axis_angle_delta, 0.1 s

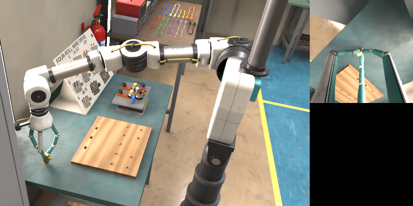R 630 174 50, 0 0 -100, 43 -90 0, 8, tips 0 -11 198, 6 4 198, -10 7 199. Camera 86 879 918, 17 -80 -57, -95 -29 12

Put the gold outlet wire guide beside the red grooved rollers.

position: 0.0 0.0 0.0; gripper: 0.0; thumb: 0.0 1.0 -0.3; index: -0.8 -0.5 -0.4; middle: 1.1 -1.1 -0.6
